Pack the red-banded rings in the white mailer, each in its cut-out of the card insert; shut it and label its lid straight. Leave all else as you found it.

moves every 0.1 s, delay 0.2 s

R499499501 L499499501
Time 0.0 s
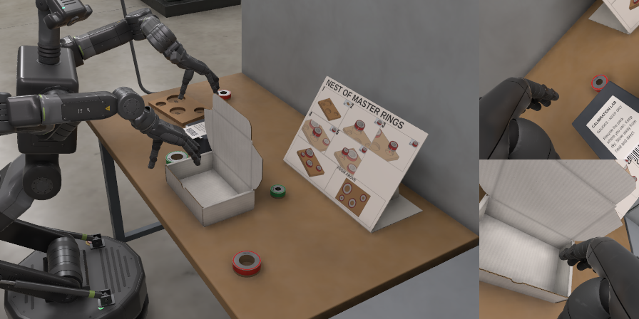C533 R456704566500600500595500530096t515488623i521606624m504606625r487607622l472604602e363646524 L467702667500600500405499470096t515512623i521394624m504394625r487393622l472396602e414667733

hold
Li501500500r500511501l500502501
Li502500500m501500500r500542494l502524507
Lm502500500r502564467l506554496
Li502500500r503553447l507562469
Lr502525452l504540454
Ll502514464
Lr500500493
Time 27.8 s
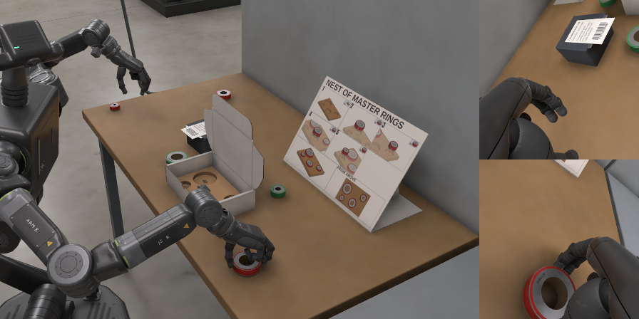C533 R505740509501600500597499526065t515505624i524584626m507587625r490540566l478539560e413711469 L411707683500600500400500500044t515483624i524424626m506424626r490459566l479461559e321694708

Rt502533495i499485498m499484497l501500497
R499496500t502534495i499483498m499484497r500500497
R499492500t502535494i498481497m500482496r500500497l501501498
R500482500i498481497r500500497l501501498
R500470500l500500498
R496464508500501499500r500500497l500500498
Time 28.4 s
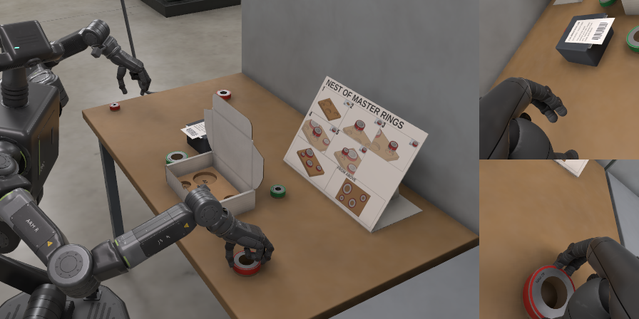C533 R504740509501600500597499526059t515509625i525583626m506584625r490540562l479540556e413711469 L411707683500600500400500500044t515483624i524424626m506424626r490459566l479461559e321694708

R489465520500504500500e507486503
R484469534500507500500t504535493r500501497l500501498e510488507
R480474543500510500500e513492512
R478480550500510500500e516495518
R478481552500510500500r499501498l500501498e519494524
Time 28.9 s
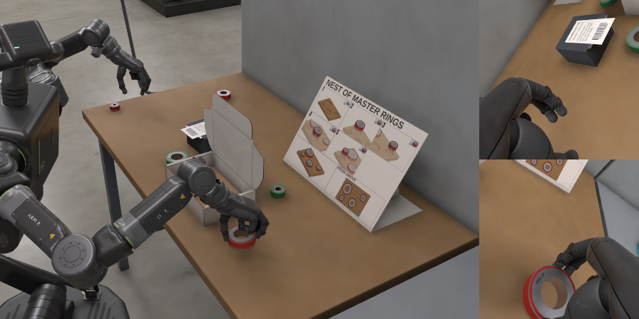C533 R500724519501600500598499519059t514509625i525582625m506584625r490541558l479540553e416705471 L411707683500600500400500500044t515483624i524424626m506424626r490459566l479461559e321694708

R479483553500510500500e521493529
R479485553500510500500
R478489553500510501500r500502499
R479492553500510501500
R479497554500510500500
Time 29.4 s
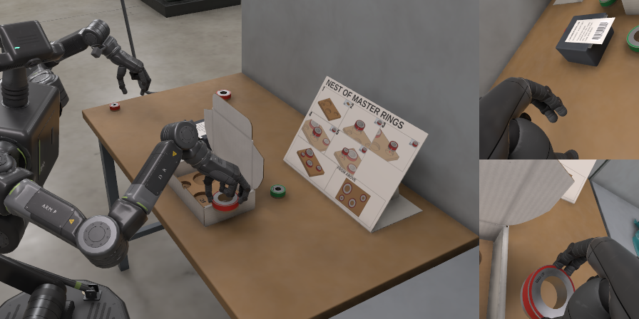C533 R490717546502600500600498501059t515509625i525582625m506584625r490542556l478542551e425703483 L411707683500600500400500500044t515483624i524424626m506424626r490459566l479461559e321694708

R479500554500511500500e516491544
R479502554500511500500e514479541
R480502554500511500500e512469542
R481503553501511500500e510466546
R483502551501511500500e506466547
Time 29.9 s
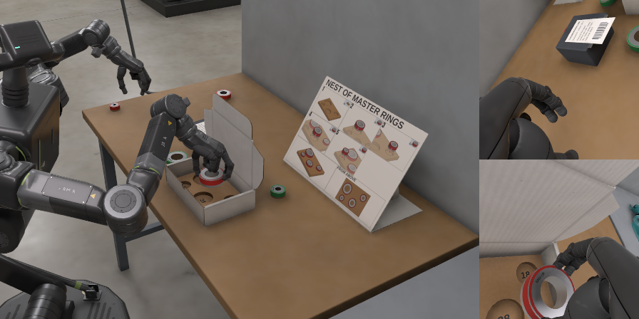C533 R480718574501600499598499481059t515509625i525582625m506584625r490543556l478542551e435698505 L411707683500600500400500500044t515483624i524424626m506424626r490459566l479461559e321694708

R486500545501510500500e502467545
R489497538500508500500e498469540
R492496526500506500500e496475530
R494496515e497483518
R497497506501501500500e498490509
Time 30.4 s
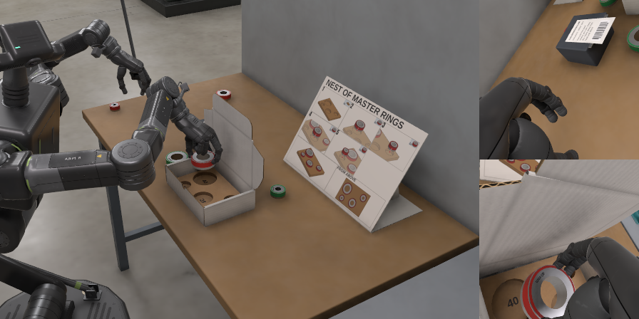C533 R473719598501600499594499465059t515509625i525582625m506584625r490543556l478542551e437682527 L411707683500600500400500500044t515483624i524424626m506424626r490459566l479461559e321694708

R499498501
hold
hold
hold
R501509500500499500500t502532494i497483498m501486497e500499502
R503521499499499500500t501528496i497485498m501488498e500500502
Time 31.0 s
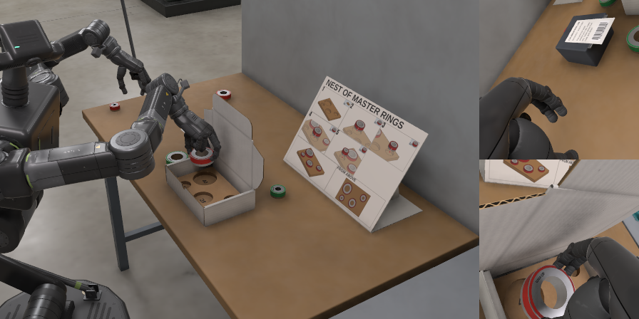C533 R472719601501600499593499463059t515509625i525583625m506584625r490543556l478542551e436677532 L411707683500600500400500500044t515483624i524424626m506424626r490459566l479461559e321694708

R503527499t501524497i497487499m501489498e500505501
R501525499t501522497i497488498m501490498e501511502
R500521499t501521498i497488499e501511501
R499513499t501520498m501491499
R499504499t501519498i498489499
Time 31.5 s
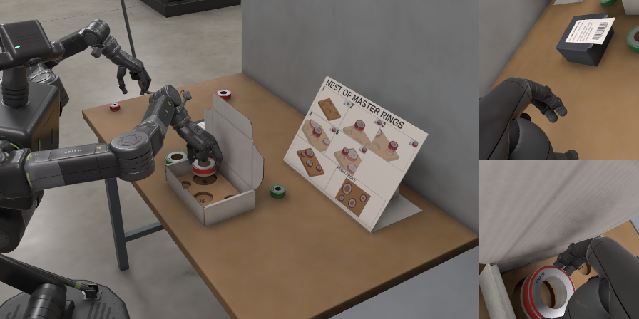C533 R474730601501600498593499464060t515508625i524583626m506584625r490543556l478542551e436680532 L411707683500600499400500500044t515483624i524424626m506424626r490459566l479461559e321694708

Rm501492499
R499497499t501518498
hold
hold
R499497498501499500500
R499498498501499499500
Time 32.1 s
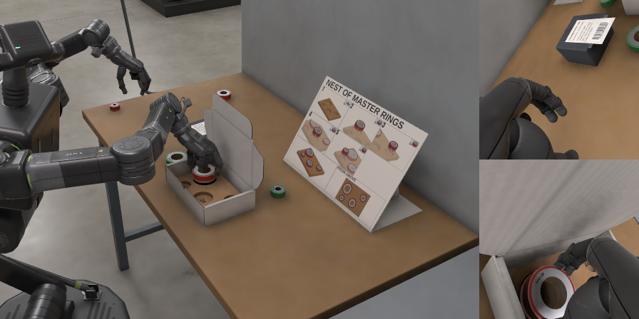C533 R474734601501600498593499464060t515508624i523583625m506584626r490543556l478542551e437682532 L411707683500600499400500500044t515483624i524424626m506424626r490459566l479461559e321694708

R499502498
R499506499
R499508499
R499507499
R499504499
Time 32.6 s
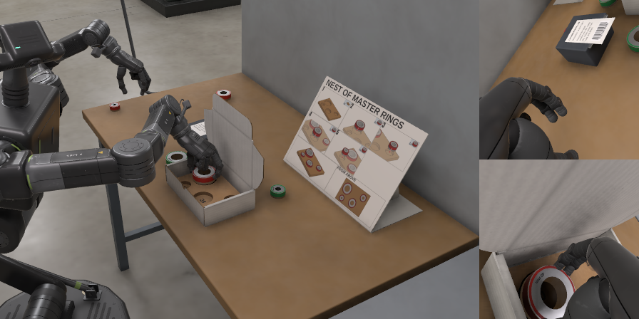C533 R474736601501600499594498465060t515508624i523583625m506584626r490543556l478542551e437683531 L411707683500600499400500500044t515483624i524424626m506424626r490459566l479461559e321694708

R499502499
hold
hold
R499498499t500518499i499490499m501493499
R499494499
R499491499
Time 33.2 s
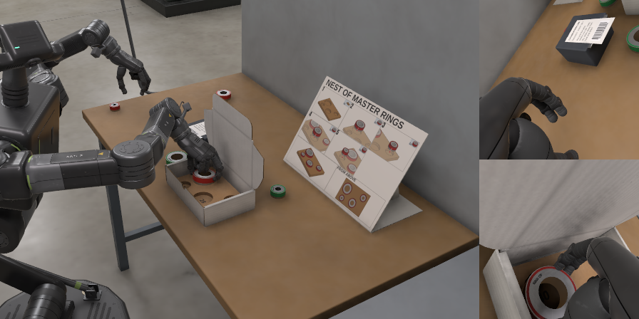C533 R474737601502600499594498465060t515507624i523583625m507584625r490543556l478542551e437684531 L410707683500600500400500500044t515483624i524424626m506424626r490459566l479461559e321694708

R499489499t501518499
R499491499
R499494499
hold
hold
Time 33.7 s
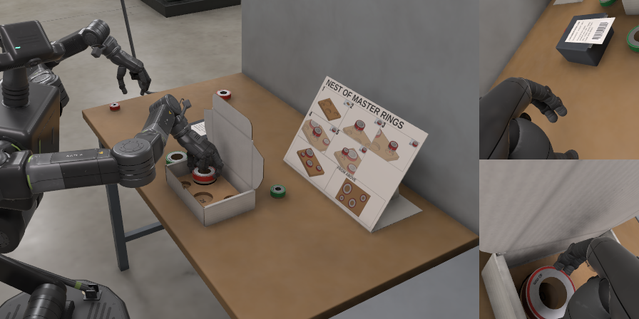C533 R474735601501600499594498465060t514507624i524582625m507584625r490543556l478542551e437683531 L411707683500600499400500500044t515483624i524424626m506424626r490459566l479461559e321694708

R499497499503500499500
R499497498505500498500
R499498498506500498500
R498498499505500498500
hold
hold
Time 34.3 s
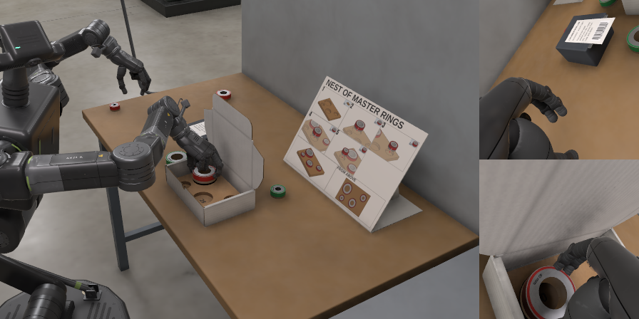C533 R474735601504600505594499465060t514507624i524582625m507584625r490543556l478542551e437684529 L411707683500600499400500500044t515483624i524424626m506424626r490459566l479461559e321694708

R499497499t503518499m499493499
hold
hold
R499500499
R499502499
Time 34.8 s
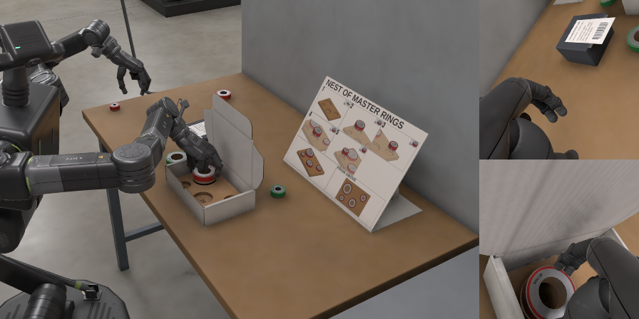C533 R474735601504600507594498465060t515507624i523583625m506584625r490543556l478542551e437684528 L411707683500600499400500500044t515483624i524424626m506424626r490459566l479461559e321694708

R499504499e500500501
R499503499501500499500e500500501
R499503499e500501501
R499502499e500502501
Re500501502
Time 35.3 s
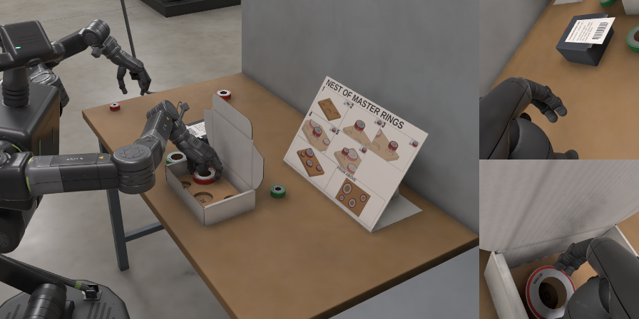C533 R474737601505600507594498465060t516507624i523583625m506583625r490543556l478542551e437685527 L411707683500600499400500500044t515483624i524424626m506424626r490459566l479461559e321694708

Rt500518499
hold
hold
R499499499t501509500i500495500m500497500 L521501495498501500500t500505500i500495500m500495500
Rt501500500i500501500m500499500 L543503492495503500500t500509500i500491500m500491500
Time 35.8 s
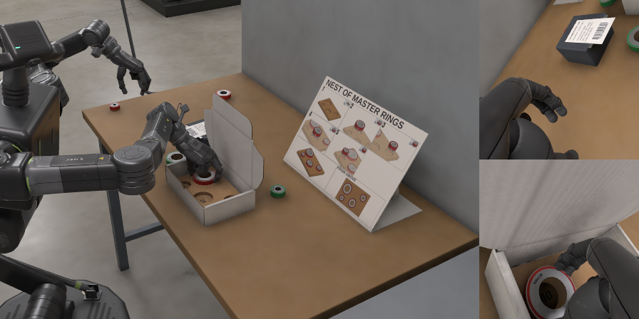C533 R474738601505600507594498465060t515507624i523583625m506583625r490543556l478542551e437686527 L411707683500600499400500500044t515483624i524424626m506424626r490459566l479461559e321694708

Rt501499500m500501500 L554505490494503501500t500508500
Rt501498500i500502500m500502500 L555506490493503500500
Rt501499500i500502500m500503500 L555505490494503500500
Rt501498500i500503500m500503500 L554504490494504500500
Rt500495500i500507500m500507500r500498504l500499503 L554503490494504500500
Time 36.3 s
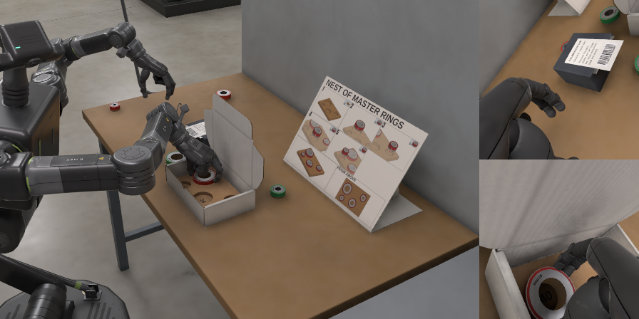C533 R474738601505600507594498465065t515504624i523584625m506585626r490543556l478542551e437686527 L433710679498599490400499505060t515491625i524415626m506416626r490459566l479461559e339688714

R499497499 L554504490494504499500
R499488499t500498500r500498507l501498506 L554504490494504499500
R498476499t500501500r500500504 L554503490494504500500e549496494
R495463497r500500504l500500503 L554502490494504500500e549495490
R492456494r500500502l500500502 L555502490494504499500e551496486
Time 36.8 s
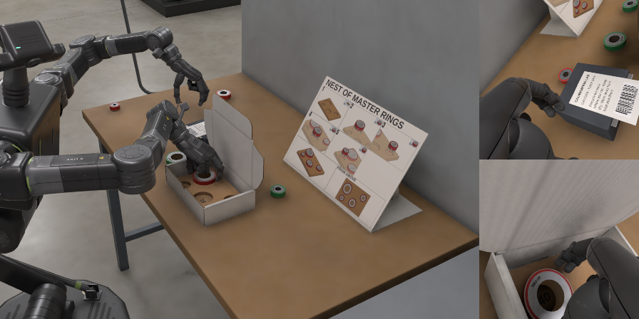C533 R474736601505600507594498465076t515500624i524591626m506592626r490541561l478540555e437685527 L461713674496598479401498513061t515491625i524415626m506415625r490459566l479461559e366685715

R489458485r500500502l500500502 L554504489494504499500e550499483
R487467474499498501500r500500502 L554506488493504500500e550501479
R484479461499497501500e496481462 L553508487493504500500
R482488451499496501500r500499501e492479450 L551511485493504500500
R480494446499496501500r500499501e490488446 L538514485493503499500
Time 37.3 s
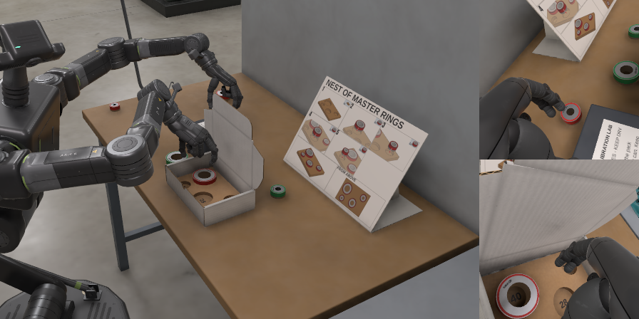C533 R469717594505600507594498466075t515501624i524592626m506592626r490541565l478540559e436675521 L489716668492594468402499521061t515491625i524415626m506415625r490459566l479461559e392684708

R479494444499496501500e487496446 L526515487494502499500
R478494445499496501500e483499445 L514512492496501500500
R478492446499496500500e478498446 L507504495
R478493446499496501500e474501447 L502501497499500499500
R479493446498496501500e470503448
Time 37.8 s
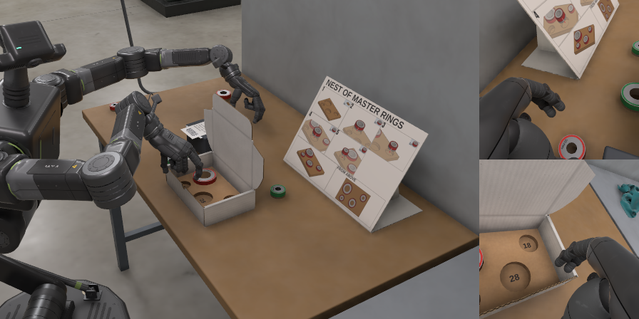C533 R459714566504600506596498473075t515501624i524592626m506592626r490540566l478540559e430669494 L504723662490591459403500525061t515491625i524415626m506415625r490459566l479461559e409688696

R480493446498496501500e465505448
R479493446499496501500e458506448
R479493446499496501500e452507450
R478493446499496501500
R477494446499496501500
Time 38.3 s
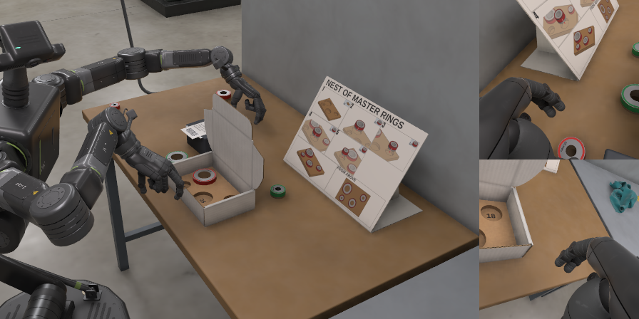C533 R448711539503600504598498480075t515501624i524592626m506592626r490540566l478540559e413671466 L505723661490591459403501525061t515491625i524415626m506415625r490459566l479461559e409688696

R477494447499495501500
R476494447498495501500
R475495448498496500500
R474496449499496500500
R473496450499496501500
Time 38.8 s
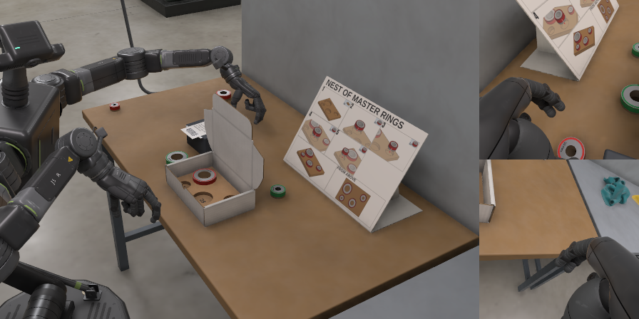C533 R437708512501600502599499488075t515501624i524592626m506592626r490540566l478540559e381678445 L505723661490591459403501525061t515491625i524415626m506415625r490459566l479461559e410688696

R470497450499496501500
R469498452499496501500
R468498455499496501500
R469499460499496500500e448521514
R470500465499497500500
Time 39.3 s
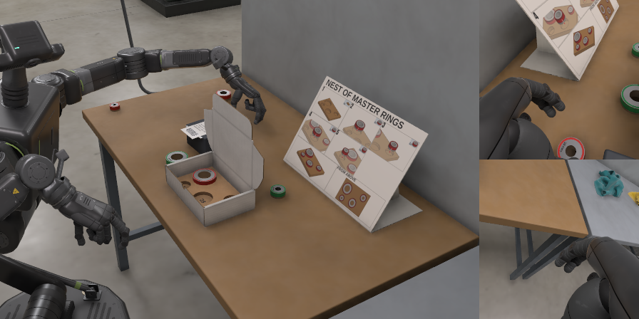C533 R422707486500600501600500495075t515501624i524592626m506592626r490540566l478540559e343689441 L505723661490591459403501525061t515491625i524415626m506415625r490459566l479461559e410688696

R473500472499497501500
R483500484
R493499494
hold
hold
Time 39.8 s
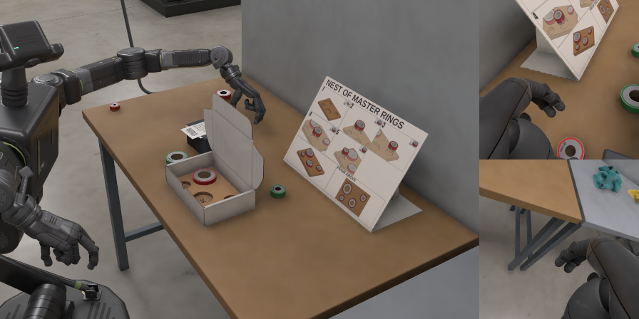C533 R410707473500600500600500500075t515501624i524592626m506592626r490540566l478540559e322697448 L505723661491591459403501525061t515491625i524415626m506415625r490459566l479461559e410688696

hold
hold
hold
R500500501
hold
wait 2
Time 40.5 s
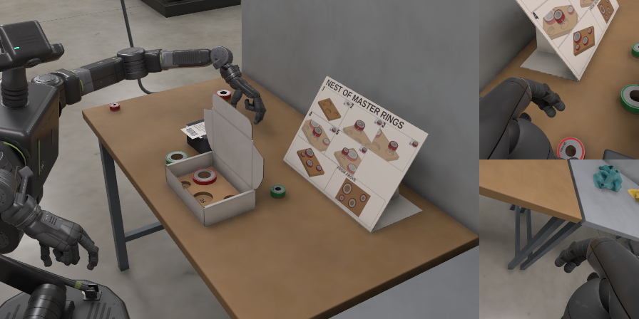C533 R410707473500600500600501500075t515501624i524592626m506592626r490540566l478540559e322697448 L505723661491591459403501525061t515491625i524415626m506415625r490459566l479461559e410688696

L499517501
L499535501
L499540501
L500531501
L500522501
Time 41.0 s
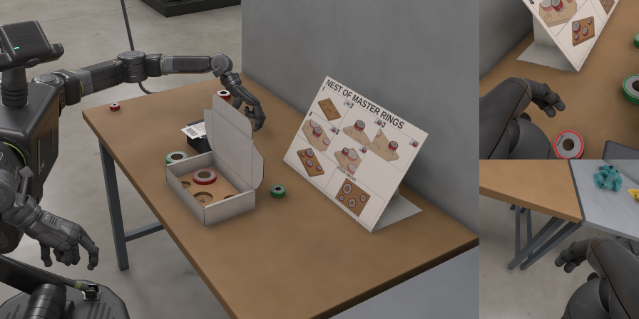C533 R410707473499600500600501500075t515501624i524592626m506592626r490540566l478540559e322697448 L505732661490591459403501525061t515491625i524415626m506415625r490459566l479461559e409691696

L499516500
L499509500500500500500
hold
hold
hold
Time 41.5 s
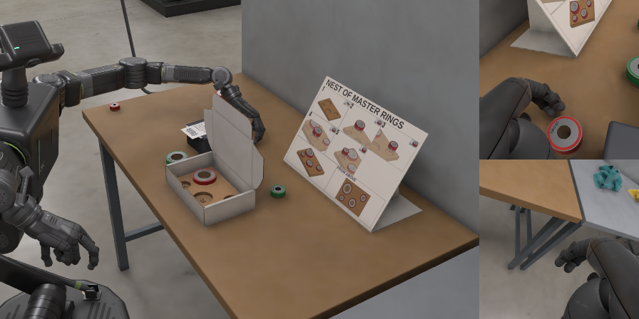C533 R410707473500600500600500500075t515501624i524592626m506592626r490540566l478540559e322697448 L505741662490591459403501525061t515491625i524415626m506415625r490459566l479461559e409697695

Lt500494500i500503500m500505500
hold
Li500503500m500505500
Lt500496500i500504500m500505500
Lt500496500i500504500m500505500
Li500505500m500505500
Lt500496500i500506500m500505500
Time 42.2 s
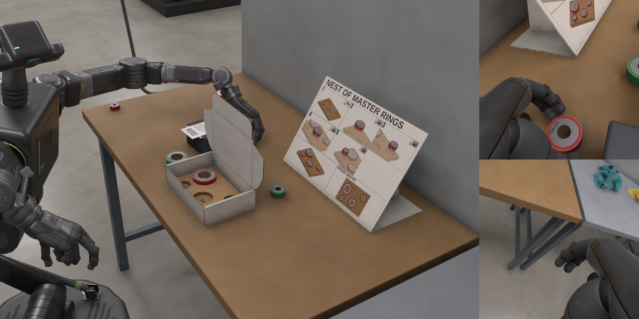C533 R410707473499600500600501500075t515501624i524592626m506592626r490540566l478540559e322697448 L505742662490591459403501525050t515485625i524419626m506421626r490459566l479461559e409697695

Lt500501500i500506500m500505500
Li500507500m500505500
Li500507500m500501500
Li500507500
Lt501493499i500503499m500503499
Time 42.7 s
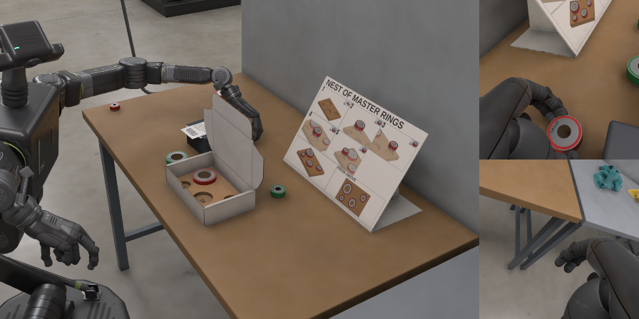C533 R410707473499600500600501500075t515501624i524592626m506592626r490540566l478540559e322697448 L505741662490591459403501525041t515484625i524427626m506428626r490459566l479461559e409697695

Lt501482497i499506498m500508498r500500498l500500498
Lt502473494i499510496m500512496r500500497
L500497500t502477495i499510497m500509497l501500497
L500492500t501483497i499509498m500507498r500500497
L500482500r500500497l501499498
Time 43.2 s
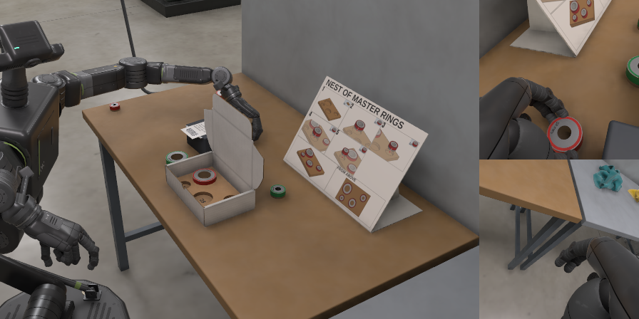C533 R410707473499600500600501500075t515501624i524592626m506592626r490540566l478540559e322697448 L505742662490591459403501525037t515482624i524430625m506431625r490459564l479461558e409697695

L499470501t502482496m499508497l500500498e500485502
L496463503500497500500r500500497l500500498
L491462507500492500500t502479496i498511498m500510497l500500498
L486465511500486500500t502477495i498512497m500511496r500499497l500499498
L483467514500482500500t502476494r500499497l500499498
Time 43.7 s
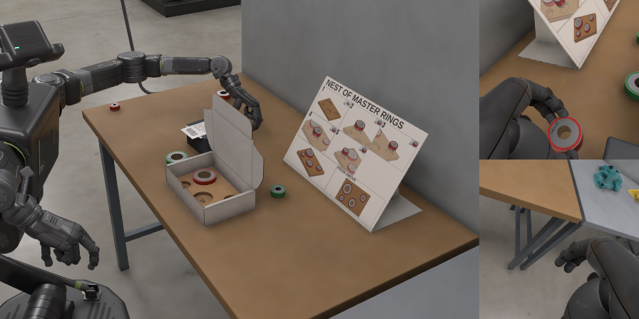C533 R410707473499600500600501500075t515501624i524592626m506592626r490540566l478540559e322697448 L504730662491591459403501523037t515482624i524430625m506430625r490459560l479460554e409692696

L478470510501481500500l500499498
L474473503501480501500r500499498
L469477494501480501500
L466481486502480501500
L462484478503480500500
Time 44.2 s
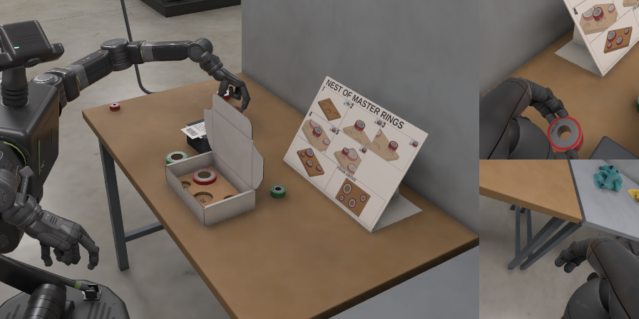C533 R410707473499600500600501500075t515501624i524592626m506592626r490540566l478540559e322697448 L494715666504591459400500490036t515482624i524430626m506431625r490458556l478459551e395685706

L459487471503480500500e483491507
L457492465503480501500
L457495460503481501500
L459499456504482500500
L461503453504483500500
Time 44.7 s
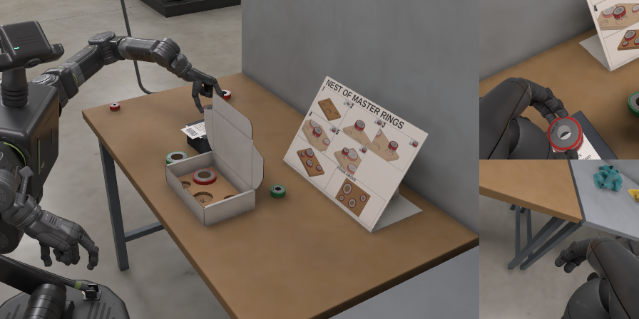C533 R410707473500600500600500500075t515501624i524592626m506592626r490540566l478540559e322697448 L474709653518593468410502456036t515482624i524430626m506431625r490458556l478459551e385681710

L466506450504483500500
L472509448504482500500e561481458
L481511444504482500500e569476440
L491512442503481500500e566468426
L504512443502480500500e556466417
